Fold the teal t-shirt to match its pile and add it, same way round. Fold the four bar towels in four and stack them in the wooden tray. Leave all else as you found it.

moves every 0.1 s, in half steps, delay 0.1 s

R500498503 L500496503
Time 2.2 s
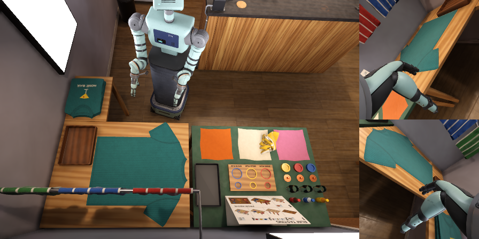C568 R434825437500600500471500404080t513490603i518589604m503590605e441832511 L511827420500600500529500596081t513510603i518411604m503410605e534836490

B502498502
B509492506
L497498500 B517485512
R491500496 B526477519
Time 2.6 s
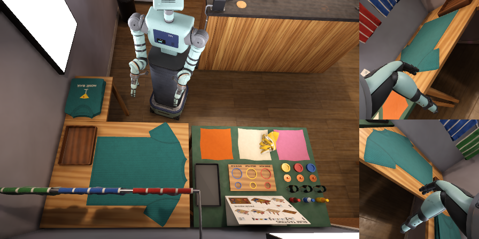C568 R433824434499600500472500404080t513490603i518589604m503590605e437832507 L511827419499600500527500596081t513510603i518411604m503410605e530836488

B533471524
B539466528
B544462531
B547460534
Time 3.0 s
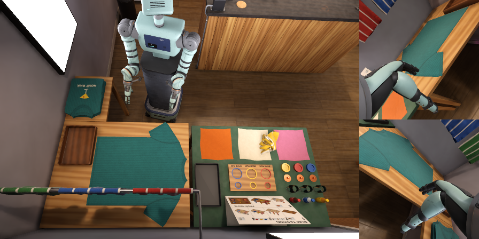C568 R423824419500600500479500402080t513490603i518589604m503590605e425832496 L501827409500600500520500598081t513510603i518411604m503410605e520836482

B549458535
B549458535
B547460533
B544463531
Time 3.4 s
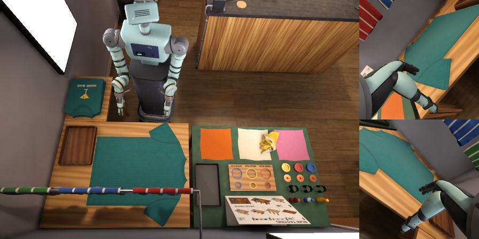C568 R413825396500600500490500401080t513490603i518589604m503590605e407832473 L491827394500600500509500600081t513510603i518411604m503410605e502836469

B538467528
B532472523
B525478517
B516486512
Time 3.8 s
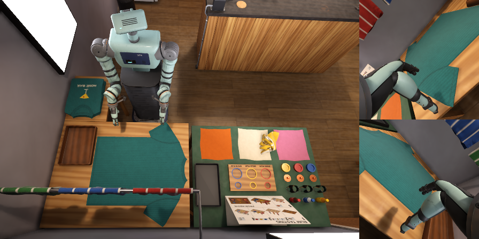C568 R406825378500600500498500400080t513490603i518589604m503590605e394832453 L485827383500600500502500600081t513510603i518411604m503410605e488836457

B508493506
hold
hold
hold
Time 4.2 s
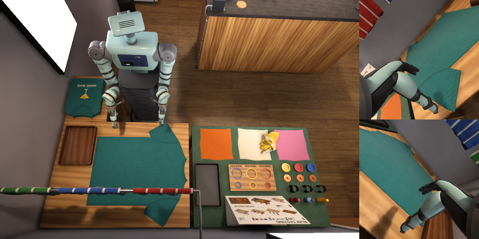C568 R405824375500600500499500400080t513490603i518589604m503590605e391832448 L484827381500600500500500600081t513510603i518411604m503410605e485836454

hold
hold
hold
hold
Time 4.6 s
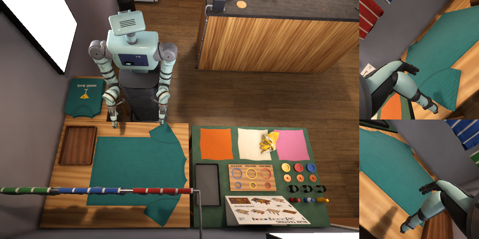C568 R405825375500600500499500400080t513490603i518589604m503590605e390832447 L484827381500600500500500600081t513510603i518411604m503410605e485836454

hold
hold
R477500491t500501500i500499500m500499500e465500487 L500502503500496500500t500499500i500501500m500501500
R452504478t500505501i500497501m500498500e424498476 L500506503500490500500t500495501i500503501m500502500e520504507
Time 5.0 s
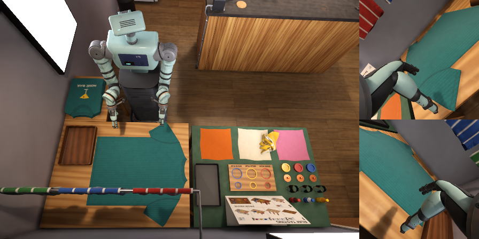C568 R405825375500600500500500400080t513490603i518589604m503590605e390832448 L484827381499600500500500600081t513510603i518411604m503410605e485836454

R427510465t500501501i500497501e390492471 L499514502500482500500t500499500i500501500e534508512
R412514458t500508502i500494501m500498500e370484476 L500520503500478500500t500492502i500506502m500502501e537508514
R410520458t500517502i500489502m500495500e388482489 L501526506500478500500t500483503i500511503m500505501e538508515
R416526463t500504500i500497500e418484501 L501530506500476500500t500495500i500505500m500504500e538506515
